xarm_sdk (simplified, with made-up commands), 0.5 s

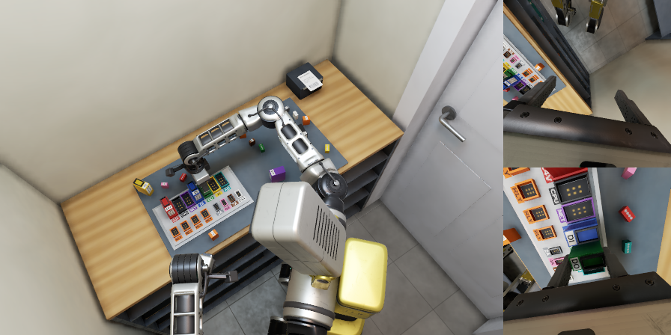R 492 -262 103, 0 0 -100, 72 -69 0, 55. L 318 126 328, 0 0 -100, 0 100 0, 110. Base. Camera 97 259 1301, 17 -45 -88, -97 -24 -6
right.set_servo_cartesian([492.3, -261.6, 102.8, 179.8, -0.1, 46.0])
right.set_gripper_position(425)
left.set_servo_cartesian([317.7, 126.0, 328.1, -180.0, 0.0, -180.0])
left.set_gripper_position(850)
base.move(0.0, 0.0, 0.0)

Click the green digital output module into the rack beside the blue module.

right.set_servo_cartesian([492.5, -262.1, 92.5, 179.8, -0.1, 46.0])
right.set_gripper_position(355)
left.set_servo_cartesian([317.6, 126.0, 328.0, -180.0, -0.1, -180.0])
base.move(-0.2, 0.0, 0.0)
